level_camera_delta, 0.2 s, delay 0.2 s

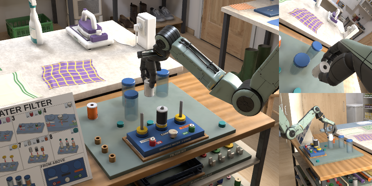R 43 744 1409, -1 100 1, -29 -1 96, 32, tips 19 31 148, 31 82 150, 8 82 150, -13 52 67. Base. Camera 927, 0 49 87, 100 0 0

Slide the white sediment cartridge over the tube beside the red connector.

R505460408499500499485t501514497i499491498m500496499r500501500
